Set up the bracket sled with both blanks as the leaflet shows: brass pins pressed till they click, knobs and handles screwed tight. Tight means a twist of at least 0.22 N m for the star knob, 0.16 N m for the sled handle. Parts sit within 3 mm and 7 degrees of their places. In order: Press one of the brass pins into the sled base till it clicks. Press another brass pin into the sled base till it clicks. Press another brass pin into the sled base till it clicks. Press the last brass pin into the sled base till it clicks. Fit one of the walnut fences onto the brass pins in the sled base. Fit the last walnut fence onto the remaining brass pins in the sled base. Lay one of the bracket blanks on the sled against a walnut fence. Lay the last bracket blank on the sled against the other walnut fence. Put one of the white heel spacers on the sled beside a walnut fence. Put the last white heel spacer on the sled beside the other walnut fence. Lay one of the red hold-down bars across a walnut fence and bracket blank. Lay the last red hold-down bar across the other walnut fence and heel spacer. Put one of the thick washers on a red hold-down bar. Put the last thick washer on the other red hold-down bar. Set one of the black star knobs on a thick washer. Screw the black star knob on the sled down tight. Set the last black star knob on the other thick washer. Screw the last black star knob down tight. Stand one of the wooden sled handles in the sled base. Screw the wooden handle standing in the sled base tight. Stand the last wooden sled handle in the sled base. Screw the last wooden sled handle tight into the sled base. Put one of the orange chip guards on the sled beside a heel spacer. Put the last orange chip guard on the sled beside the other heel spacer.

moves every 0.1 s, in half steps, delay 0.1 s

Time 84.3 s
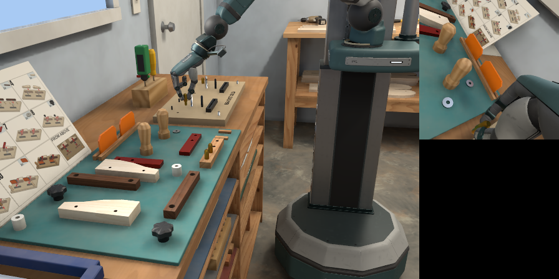C523 R478599566499600499403498474000t515535624i517556626m507545563e571491597

R490502607500518500500
R493502608500518500500
R497504607500518500500
R499506606501518502500t504516494
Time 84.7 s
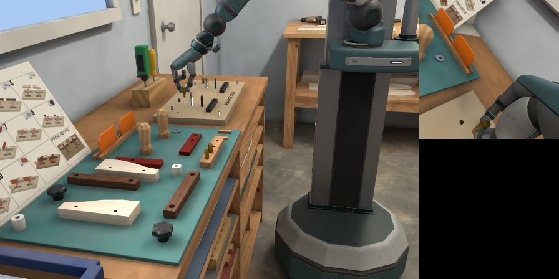C523 R476599586499600499401498486000t515535624i517556626m507545563e571489606

R503510607501518502500
R509514606500518500500
R513518604500518500500
R514522602500518500500
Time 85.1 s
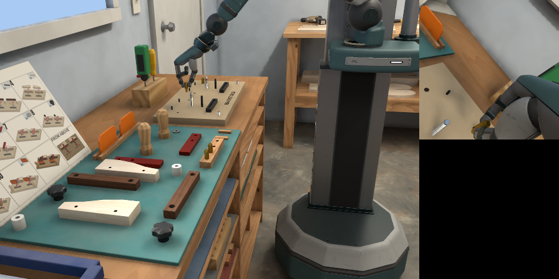C523 R477601611498600499400498502000t516535624i517556626m507545563e571488615

R517524597500518500500
R518524586500516500500
R518518572500512500500
R516514556501510502500
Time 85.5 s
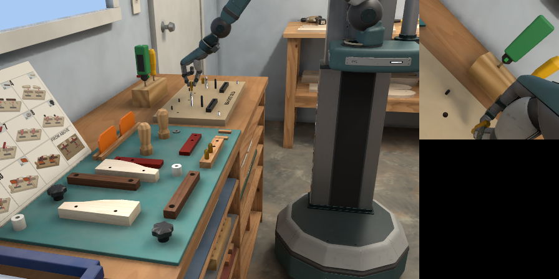C523 R480606631497600499401498515000t516535624i517556626m507545563e570490623

R510510537
R505504517502502499500
hold
hold
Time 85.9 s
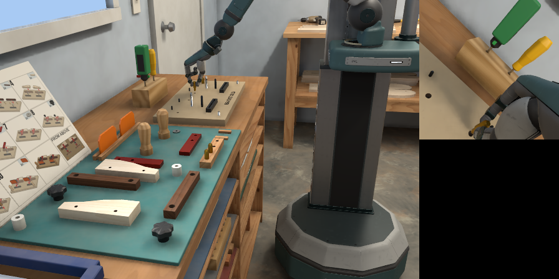C523 R483608639497600499402497520000t516535624i517556626m507545563e570490627

hold
R498506501502498501500
R498510501505494505500
R500508500
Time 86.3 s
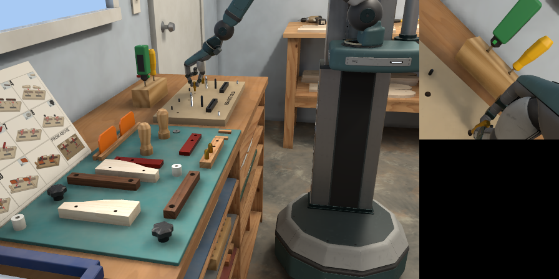C523 R482609640497600500402497519000t516535624i517556626m507545563e570490627

hold
hold
hold
R500502500t503522491i504476489
R500506500t503524490i505475488
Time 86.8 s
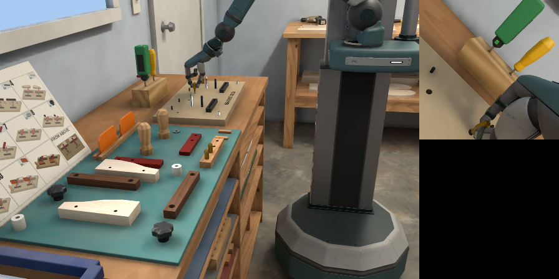C523 R482610640495600502402495517000t516535624i517556626m507545563e569491627

R500510500
R500510500i505475488
R500510500
R500512500
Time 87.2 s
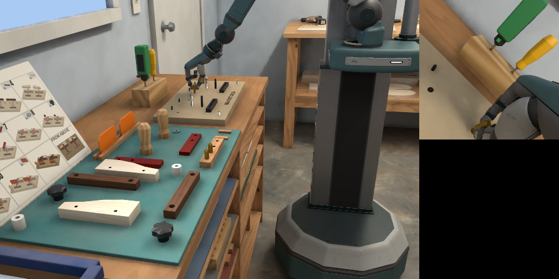C523 R482612640495600502402495517000t516535624i516555625m507545562e568492627

R500514500
R502516499
R502516499
R502518499
